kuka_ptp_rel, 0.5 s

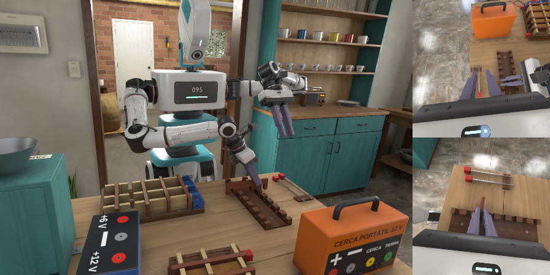R joints 66 12 -69 85 -105 72 -19, 481 115 49, 5 53 -85, 100 -9 0, 9. L joints 101 56 -78 125 -106 91 68, 493 215 232, 57 0 -82, 0 -100 0, 27. Torso joints 348. Base. Camera 1165 -422 486, -86 40 -31, 41 91 4

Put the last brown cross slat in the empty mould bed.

R: PTP_REL {A1 5.70, A2 1.46, A3 3.38, A4 4.14, A5 3.33, A6 5.49, A7 5.78}
R: GRIP(0.0)
L: PTP_REL {A1 0.04, A2 -0.10, A3 0.00, A4 0.00, A5 0.01, A6 0.07, A7 0.07}
